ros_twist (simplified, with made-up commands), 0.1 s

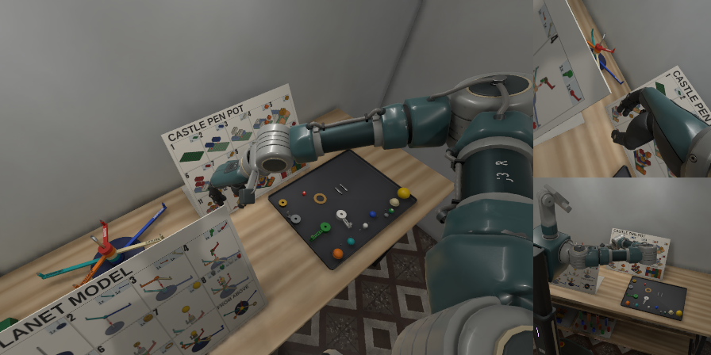R 488 -101 177, -1 0 -100, 67 75 -1, 35, tips 14 22 124, 23 72 125, 7 72 125, -10 40 66, -21 39 60. Base. Head -24 50. Camera 124 -35 701, 59 -26 -77, -41 -91 0

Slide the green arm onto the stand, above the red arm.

twist: {linear: {x: -0.048, y: -0.131, z: -0.047}, angular: {x: 0.00, y: -0.04, z: -0.72}}
gripper: {position: 0.035}
thumb: {thumb_x: 0.000, thumb_y: 0.000, thumb_z: 0.000}
index: {index_x: 0.000, index_y: 0.000, index_z: 0.000}
middle: {middle_x: 0.000, middle_y: 0.000, middle_z: 0.000}
ring: {ring_x: 0.000, ring_y: 0.000, ring_z: 0.000}
little: {little_x: 0.000, little_y: 0.000, little_z: 0.000}
cmd_vel: {linear: {x: 0.000, y: 0.000}, angular: {z: 0.00}}
head: {pan: 0.00, tilt: 0.00}
